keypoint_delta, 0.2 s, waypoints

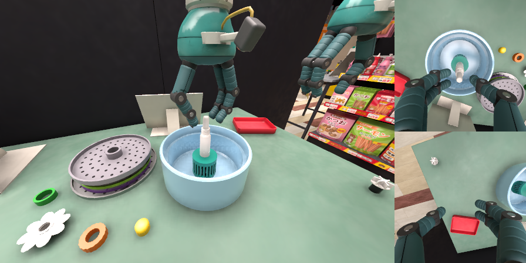R 267 56 278, 0 100 0, -98 0 -19, 55, tips 0 -36 146, 12 35 147, -12 35 147. L 16 98 228, 0 100 0, -86 0 -51, 34, tips 0 26 145, 12 -25 146, -12 -25 146. Base. Head -11 30. Camera 250, 0 50 87, 100 0 0

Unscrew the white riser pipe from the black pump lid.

R500500500505500501496500499t500500500i500500500m500500500 L500523500496499498504499502t500500500i500499500m500501500 B500500500 E501500
